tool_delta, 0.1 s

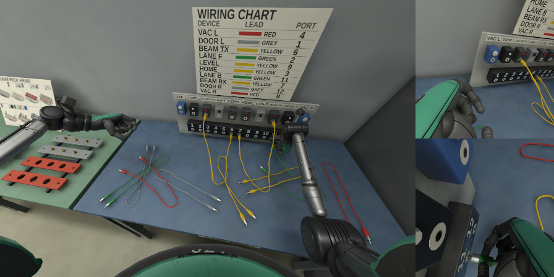R 334 530 483, -38 70 60, 79 59 -20, 2, tips 17 33 107, 20 56 109, 7 46 63, -10 43 55, -22 42 51. L -291 379 393, 73 65 -21, -24 -5 -97, 11, tips 17 -28 106, 17 -66 108, 6 -43 74, -10 -40 66, -22 -39 60. Base. Head 0 45. Camera 595, 0 72 70, 100 0 0

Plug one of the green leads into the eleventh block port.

R502499501500500500498t502512494i501487492m500500500r500500500l501500501 L500500500500500500501t500501500i500500500m500500500r500500500l500500500 B500500500 E500499
